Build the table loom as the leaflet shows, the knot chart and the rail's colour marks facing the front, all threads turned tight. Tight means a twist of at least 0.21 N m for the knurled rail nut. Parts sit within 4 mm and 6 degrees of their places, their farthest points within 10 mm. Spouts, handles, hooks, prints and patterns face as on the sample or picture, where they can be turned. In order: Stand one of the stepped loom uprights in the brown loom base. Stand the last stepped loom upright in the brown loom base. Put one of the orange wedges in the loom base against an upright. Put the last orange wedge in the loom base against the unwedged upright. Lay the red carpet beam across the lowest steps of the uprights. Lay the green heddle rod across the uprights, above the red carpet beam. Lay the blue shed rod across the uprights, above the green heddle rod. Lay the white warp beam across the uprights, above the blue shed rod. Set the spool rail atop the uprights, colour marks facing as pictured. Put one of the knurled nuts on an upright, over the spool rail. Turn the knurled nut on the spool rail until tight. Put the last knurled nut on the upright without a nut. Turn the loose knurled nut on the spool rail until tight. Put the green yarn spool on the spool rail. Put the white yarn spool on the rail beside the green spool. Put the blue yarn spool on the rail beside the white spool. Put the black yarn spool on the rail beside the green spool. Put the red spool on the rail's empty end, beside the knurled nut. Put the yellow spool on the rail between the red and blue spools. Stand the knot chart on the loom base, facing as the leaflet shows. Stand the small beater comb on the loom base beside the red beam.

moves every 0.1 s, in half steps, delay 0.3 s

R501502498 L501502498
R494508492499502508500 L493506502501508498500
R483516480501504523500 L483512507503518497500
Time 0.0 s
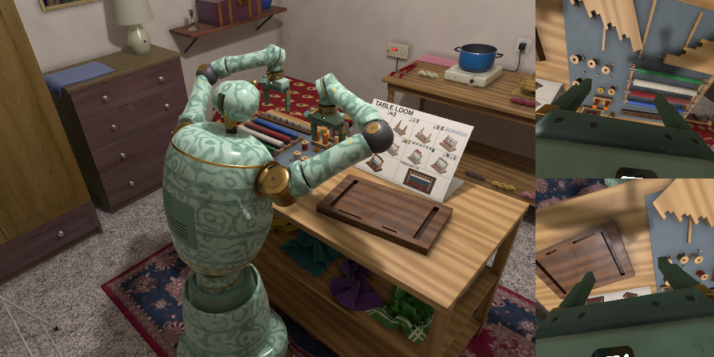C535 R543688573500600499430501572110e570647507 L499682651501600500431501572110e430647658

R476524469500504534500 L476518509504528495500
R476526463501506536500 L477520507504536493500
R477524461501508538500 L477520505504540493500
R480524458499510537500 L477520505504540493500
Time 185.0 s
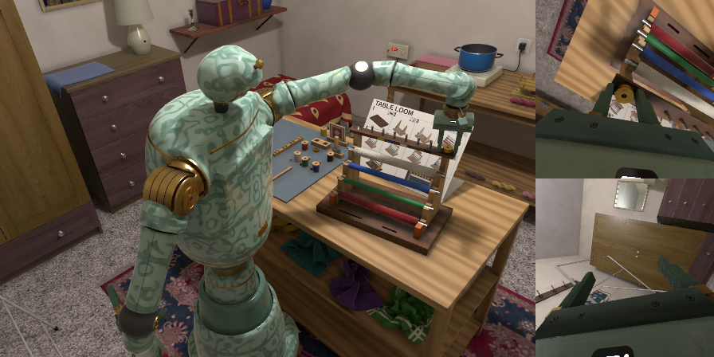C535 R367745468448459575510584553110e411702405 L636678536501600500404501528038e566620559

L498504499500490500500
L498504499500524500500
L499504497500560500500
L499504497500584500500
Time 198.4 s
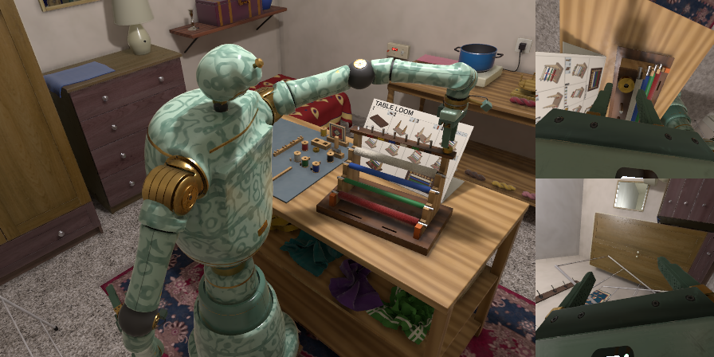C535 R367745468448459575510584553110e411702406 L635671538501600500433501426042e566620562

L457506602499478502500
L453512603500476500500
L449518601500476500500
L448524599499476502500
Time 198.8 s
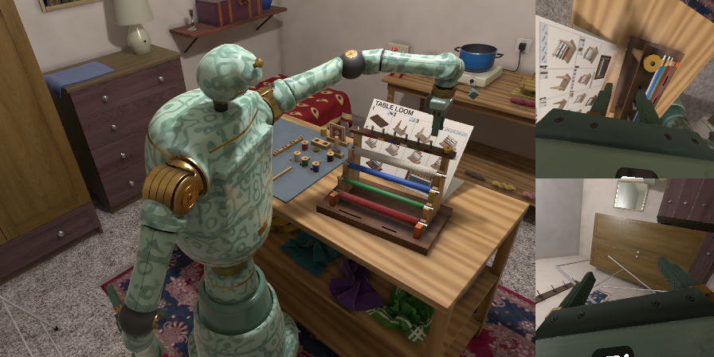C535 R367745468448459575510584553110e411702406 L630669554501600500443501418042e561617577

L446528598499476502500
L445530596499476502500
L441532593499476502500
L442534591502476501500
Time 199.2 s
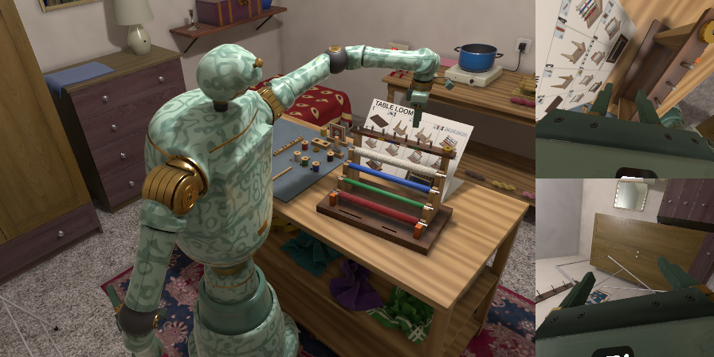C535 R367745468448459575510584553110e411702406 L620671576502600500458500409042e550619597

L441538588502478501500
L437540587499478502500
L436544584499476502500
L436546584502476501500e440574525
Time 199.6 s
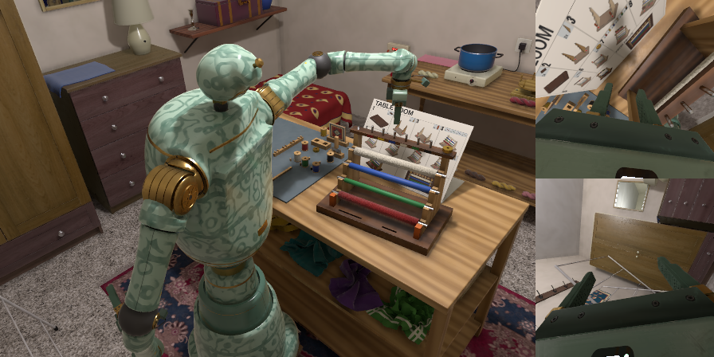C535 R367745468448459575510584553110e411702406 L609677596502600500474500403042e537629611

L434546582502476501500e440564519
L432548581501476503500
L430550581501476503500
L429552578502476501500
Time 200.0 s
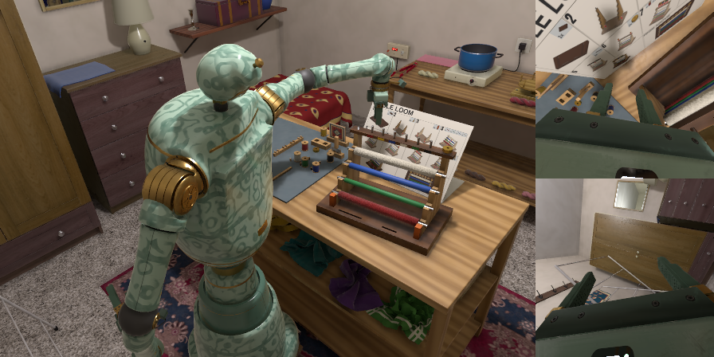C535 R367745468448459575510584553110e411702406 L596686614502600499491500400042e523647619

L428554576502476501500
L427556571502476501500
L428558569502476501500
L426560567502476501500
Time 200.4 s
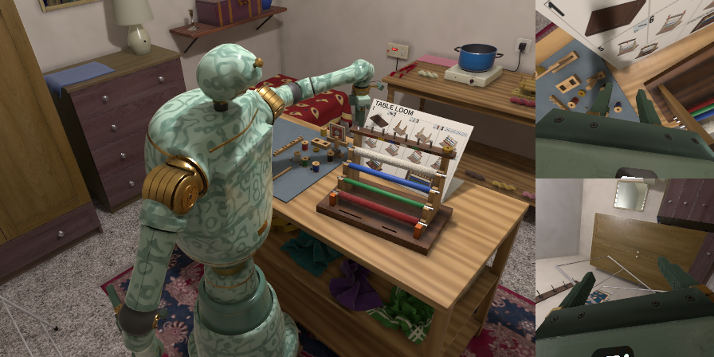C535 R367745468448459575510584553110e411702406 L581696630502600500509500400042e510660621

L427562565500478500500
L426566563502476501500
L427568559502476501500
L429570553502478501500
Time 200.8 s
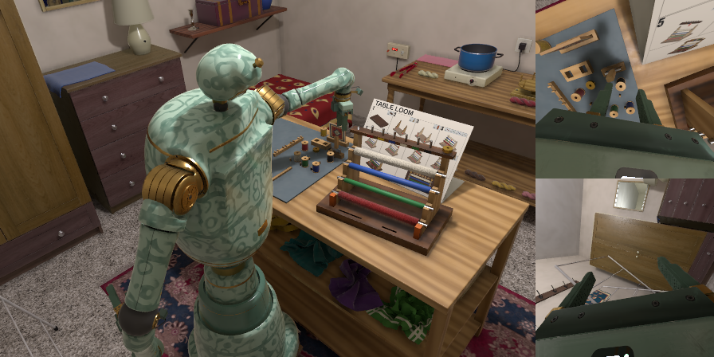C535 R367745468448459575510584553110e411702406 L566708644502600500526500403042e499670619

L436566545502480501500
L447560534502484501500
L466548523500490500500
L481534513
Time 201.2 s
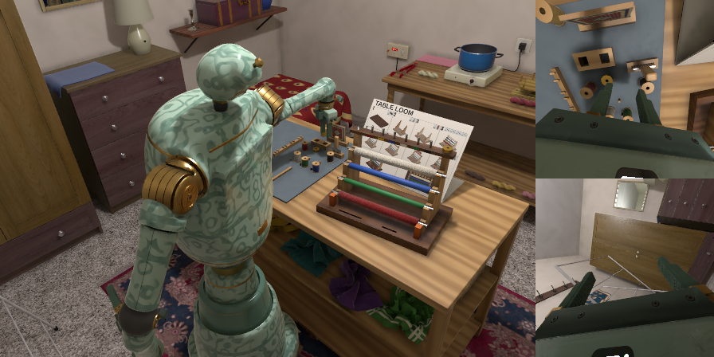C535 R367745468448459575510584553110e411702406 L553720655502600500540499408042e491678615

L492520506
L497508501502500501500
hold
L501502503
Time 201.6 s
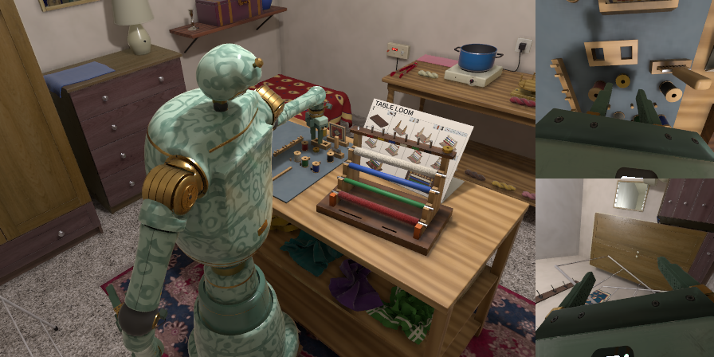C535 R367745468448459575510584553110e411702406 L543731662501600500549499413042e488681613

hold
hold
L500522500
L499540502
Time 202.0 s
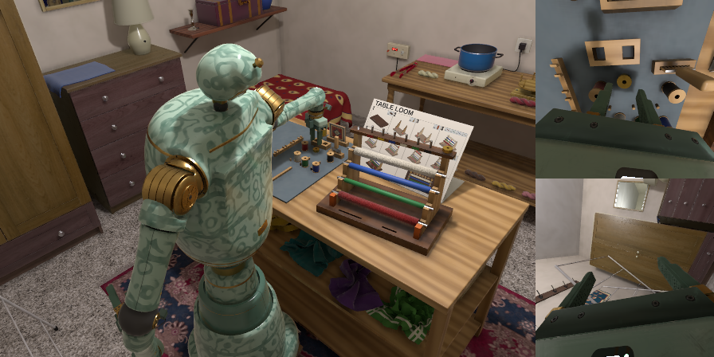C535 R367745468448459575510584553110e411702406 L543732662501600501549500413042e488682613

L499550502
L502548501
L500540500
L500528500
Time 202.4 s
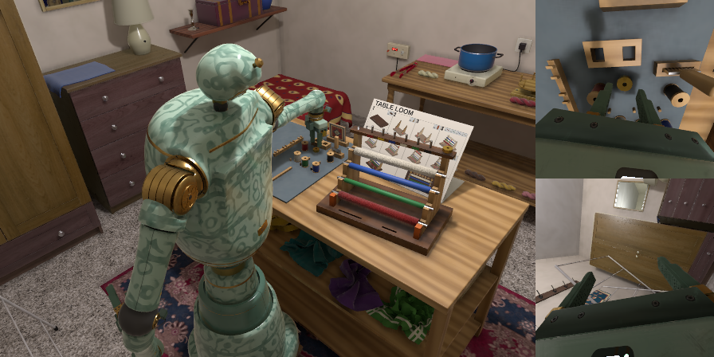C535 R367745468448459575510584553110e411702406 L543736662501600500549500413042e489683612

L499516502
hold
L502504501
hold
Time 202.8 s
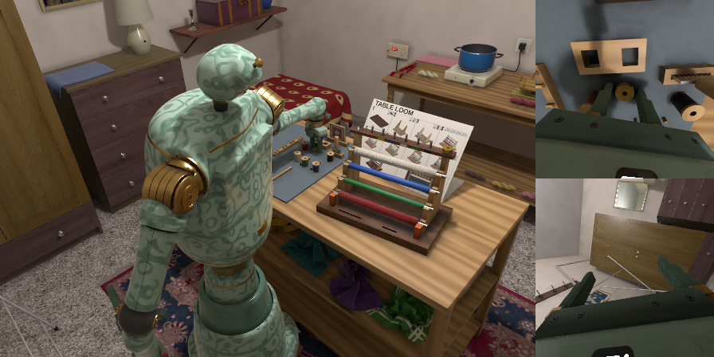C535 R367745468448459575510584553110e411702406 L543744662501600500549500413042e491684611

L502502501500500500460
L500502500500500500460e501502498
L500502500500500500460
hold
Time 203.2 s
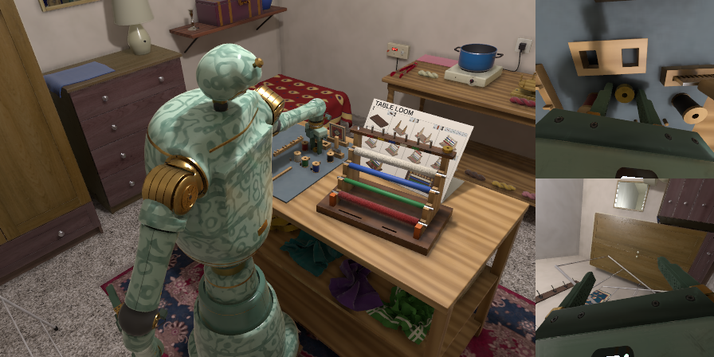C535 R367745468448459575510584553110e411702406 L543745662501600501549500413042e491684611

hold
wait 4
L499482502
L500460500
L501448496
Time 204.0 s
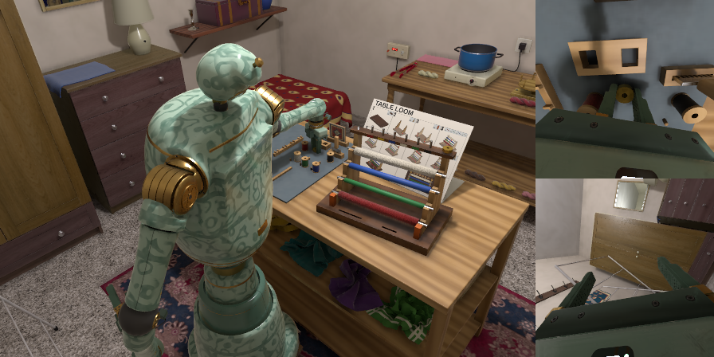C535 R367745468448459575510584553110e411702406 L543744662501600501549500413027e491685610

L506444487500498500500
L514434469500494500500
L522426450498490499500
L526422437497488501500
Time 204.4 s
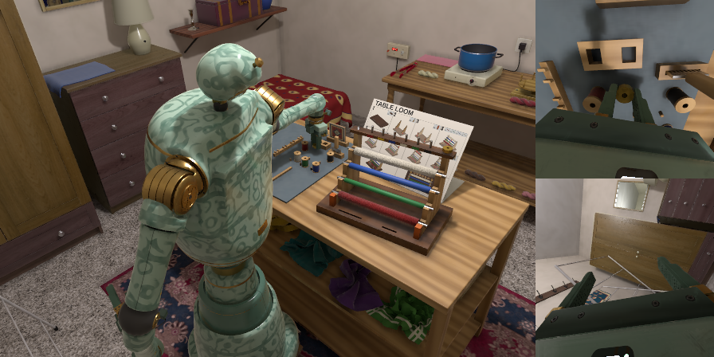C535 R367745468448459575510584553110e411702406 L543737662501600501549500413027e489684611

L531422430497488501500
L532424426497488501500
L533424422498488499500
L533426422498488499500
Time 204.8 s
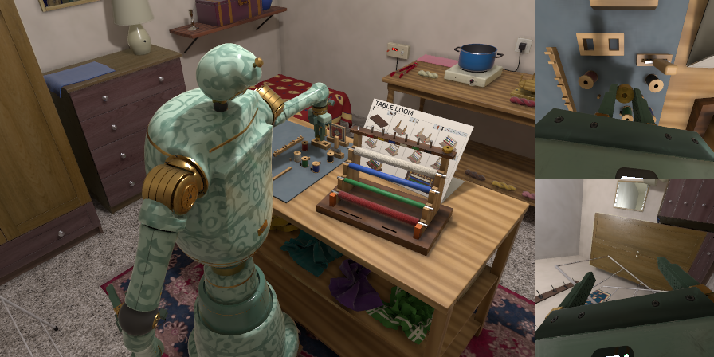C535 R367745468448459575510584553110e411702406 L547722652501600501554500416027e485680613

L534426420497488501500
L534426419497486501500e526426531
L537428417498486499500e539440523
L537432417498488499500e545444518
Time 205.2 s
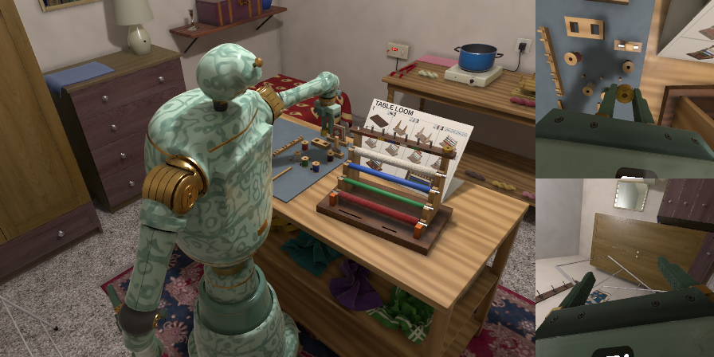C535 R367745468448459575510584553110e411702406 L553706637502600502561500421027e483669619

L535432417497488501500e554444515
L535434415497488501500e564448510
L538434413498488499500e567444507
L538438413500488500500e571448501
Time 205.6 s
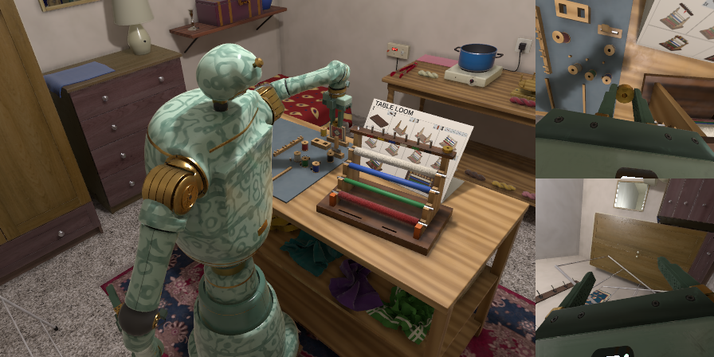C535 R367745468448459575510584553110e411702406 L560690620502600501568500426027e489658624

L535442415500488500500e575456494
L532454424498490499500e573462489
L528470438498492499500e561468488
L518494455e539484489
